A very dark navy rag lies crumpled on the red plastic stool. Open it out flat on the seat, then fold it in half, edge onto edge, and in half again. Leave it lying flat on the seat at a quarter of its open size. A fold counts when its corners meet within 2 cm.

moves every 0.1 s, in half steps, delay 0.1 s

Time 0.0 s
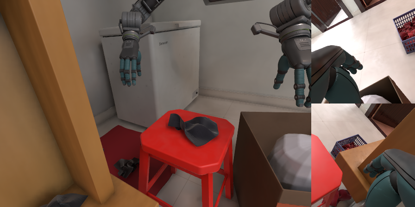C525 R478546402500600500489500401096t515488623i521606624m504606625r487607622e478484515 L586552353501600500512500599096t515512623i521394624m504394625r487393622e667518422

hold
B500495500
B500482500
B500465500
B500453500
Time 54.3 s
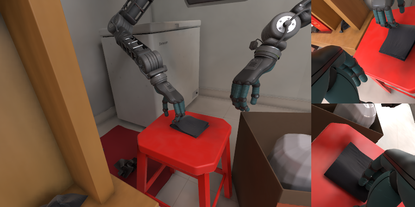C525 R510582390490599502575509434038t515520624i521573625m504573625r487574621e454500476 L567565367512599493593492537038t514480624i521427625m504426625r487427622e660467387

R518420483500496500500
R526418478500494500500
R530420476500494500500
R530428476501494498500
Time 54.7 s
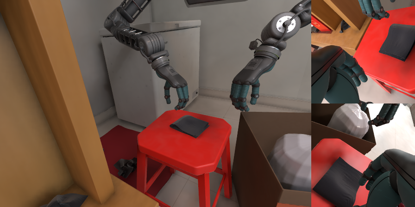C525 R513566387490599501576509436038t515520624i521573625m504573625r487574621e451497474 L567565367512599493593492537038t514480624i521427625m504426625r487427622e660466387

R520454484
R509482494500498500500
hold
R499500502
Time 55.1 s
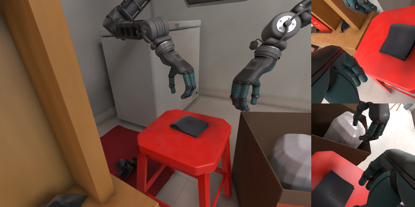C525 R517556384490599501578509438038t515520624i521573625m504573625r487574621e451497470 L567565367512599493593492537038t514480624i521427625m504426625r487427622e660466387

hold
hold
hold
hold
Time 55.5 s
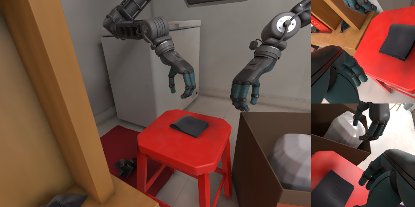C525 R517556384490599501578509438038t515520624i521573625m504573625r487574621e451497470 L567565367512599493593492537038t514480624i521427625m504426625r487427622e660466387

hold
hold
hold
hold
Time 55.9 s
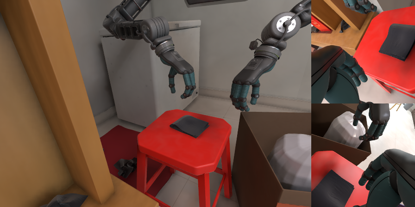C525 R517556384490599501578509438038t515520624i521573625m504573625r487574621e451497470 L567565367512599493593492537038t514480624i521427625m504426625r487427622e660466387

hold
hold
hold
hold
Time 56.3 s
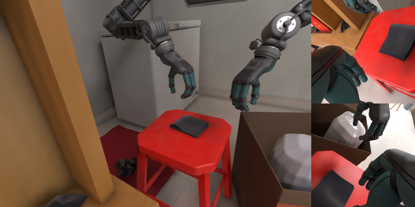C525 R517556384490599501578509438038t515520624i521573625m504573625r487574621e451497470 L567565367512599493593492537038t514480624i521427625m504426625r487427622e660466387

done
